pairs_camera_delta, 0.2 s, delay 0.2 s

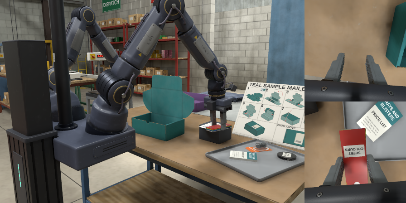R 274 100 1082, 11 96 24, 54 14 -83, 40. L -173 8 1523, 9 96 26, 75 11 -65, 38. Base. Camera 443, -2 -98 -19

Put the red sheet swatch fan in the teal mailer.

R: position x=-76 y=-11 z=+75 rotation rx=-0.1 ry=-4.7 rz=-0.8 grip=-10 | L: position x=+0 y=+0 z=+0 | base forward=+0 left=+0 turn_left=+0.0
